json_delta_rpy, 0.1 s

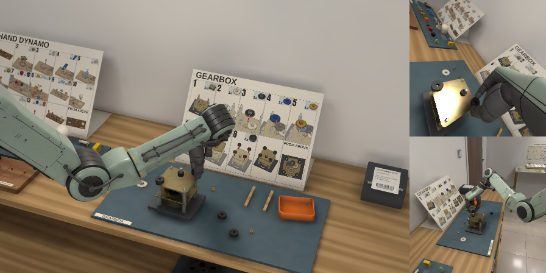R 555 -388 982, 1 1 -100, 89 45 1, 11, tips 18 36 149, 20 77 150, 9 54 75, -13 52 68. Camera -777 -712 1944, 83 19 -53, 25 -97 4

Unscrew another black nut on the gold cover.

{"arm": {"rotation": {"roll": 0.0, "pitch": -0.1, "yaw": -6.8}}}
